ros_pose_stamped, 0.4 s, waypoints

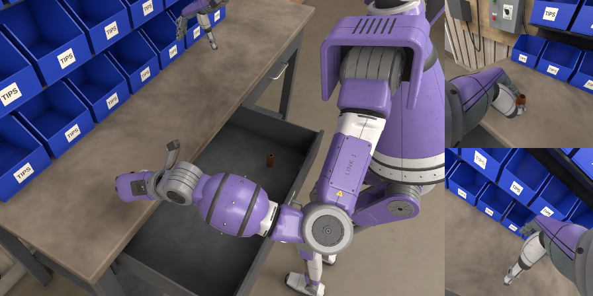R 536 76 390, 0 0 -100, 100 0 0, 96, tips 15 -12 123, 21 106 124, 4 106 125, -13 107 122. L 493 465 209, 51 -48 -71, -70 -71 -3, 9, tips 15 -30 124, 15 -64 125, 6 -45 62, -10 -43 56. Camera 38 825 890, 33 -60 -73, -88 -48 0
right_pose: {position: {x: 0.5363, y: 0.0757, z: 0.3896}, orientation: {x: 0.707, y: 0.707, z: 0.000, w: 0.000}}
right_gripper: {position: 0.0960}
right_thumb: {thumb_x: 0.0149, thumb_y: -0.0120, thumb_z: 0.1231}
right_index: {index_x: 0.0211, index_y: 0.1056, index_z: 0.1242}
right_middle: {middle_x: 0.0039, middle_y: 0.1063, middle_z: 0.1253}
right_ring: {ring_x: -0.0126, ring_y: 0.1067, ring_z: 0.1216}
left_pose: {position: {x: 0.4927, y: 0.4649, z: 0.2087}, orientation: {x: 0.853, y: -0.357, z: 0.356, w: 0.131}}
left_gripper: {position: 0.0091}
left_thumb: {thumb_x: 0.0148, thumb_y: -0.0305, thumb_z: 0.1239}
left_index: {index_x: 0.0151, index_y: -0.0637, index_z: 0.1252}
left_middle: {middle_x: 0.0062, middle_y: -0.0455, middle_z: 0.0623}
left_ring: {ring_x: -0.0099, ring_y: -0.0431, ring_z: 0.0557}

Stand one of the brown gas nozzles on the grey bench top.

right_pose: {position: {x: 0.5361, y: 0.0755, z: 0.3898}, orientation: {x: 0.707, y: 0.707, z: 0.000, w: 0.000}}
left_pose: {position: {x: 0.4923, y: 0.4645, z: 0.2001}, orientation: {x: 0.854, y: -0.356, z: 0.357, w: 0.130}}
left_gripper: {position: 0.0000}
left_thumb: {thumb_x: 0.0161, thumb_y: -0.0442, thumb_z: 0.1199}
left_index: {index_x: 0.0173, index_y: -0.0492, index_z: 0.1207}
left_ring: {ring_x: -0.0099, ring_y: -0.0427, ring_z: 0.0560}
